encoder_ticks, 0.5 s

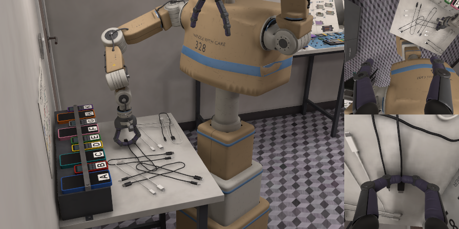R joints 72 27 -110 85 -63 -13 170, 350 -243 9, -3 -3 -100, 93 -36 -2, 0, tips 0 -8 130, 0 7 131. L joints 170 6 -117 94 -73 77 -101, 255 125 559, 0 0 -100, 0 -100 0, 126, tips 0 75 146, 0 -74 147. Torso joints 617. Base. Camera 1178 978 870, -60 -67 -44, -74 67 -2
2865,2351,798,3018,1334,1895,3979,0,0,-8,130,0,7,131,3979,2121,712,3123,1215,2926,902,126,0,75,146,0,-74,147,617,0,0,2048

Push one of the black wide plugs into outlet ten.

2948,2474,777,3181,1305,1895,3758,0,0,8,118,0,-18,111,3980,2121,713,3123,1214,2926,902,126,0,75,146,0,-74,147,617,0,0,2048
